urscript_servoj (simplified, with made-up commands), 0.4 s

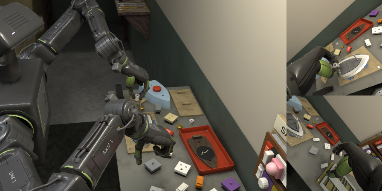R joints 124 69 -103 126 88 -69 40, 418 -225 153, 0 0 -100, 94 34 0, 68, tips 15 5 125, 24 88 126, 6 88 126, -10 40 66, -21 39 59. L joints 130 34 -109 124 83 -76 91, 422 90 152, -1 0 -100, -100 -3 1, 9, tips 15 -33 124, 24 -57 125, 6 -56 126, -10 -42 56, -22 -42 51. Torso joints 270. Base. Camera 271 -856 782, 15 82 -55, 99 -16 3
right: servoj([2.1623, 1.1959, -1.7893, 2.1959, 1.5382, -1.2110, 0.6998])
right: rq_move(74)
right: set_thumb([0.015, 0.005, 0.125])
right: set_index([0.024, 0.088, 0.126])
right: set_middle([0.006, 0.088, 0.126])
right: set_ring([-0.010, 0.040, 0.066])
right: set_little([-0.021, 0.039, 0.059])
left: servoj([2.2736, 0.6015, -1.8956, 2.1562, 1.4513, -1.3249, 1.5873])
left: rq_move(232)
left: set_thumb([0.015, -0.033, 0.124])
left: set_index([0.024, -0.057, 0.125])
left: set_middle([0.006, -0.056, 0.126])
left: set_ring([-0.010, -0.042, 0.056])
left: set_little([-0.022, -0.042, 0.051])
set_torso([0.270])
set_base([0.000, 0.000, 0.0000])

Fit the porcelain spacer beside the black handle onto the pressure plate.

right: servoj([2.1625, 1.1950, -1.7890, 2.1964, 1.5385, -1.2108, 0.7013])
right: set_middle([0.006, 0.089, 0.126])
left: servoj([2.2206, 0.3842, -1.8570, 2.0060, 1.4537, -1.3141, 1.6427])
left: rq_move(255)
left: set_thumb([0.015, -0.044, 0.121])
left: set_index([0.023, -0.052, 0.123])
left: set_middle([0.006, -0.050, 0.123])
set_base([0.000, 0.000, 0.0003])
